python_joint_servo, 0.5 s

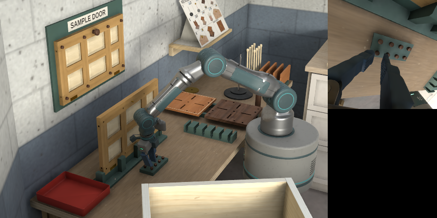R joints -45 53 79 -12 59 -126, 496 396 69, -1 -26 -96, -3 -96 26, 21. Torso joints 136. Base. Camera -473 2214 1310, 40 -81 -43, -90 -45 0
arm.servo_j([-0.779, 0.931, 1.374, -0.213, 1.038, -2.200])
arm.gripper.move(0.021)
torso.move(0.136)
base.move(0.000, 0.000, 0.000)

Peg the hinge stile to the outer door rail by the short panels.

arm.servo_j([-0.775, 0.954, 1.371, -0.207, 1.016, -2.205])
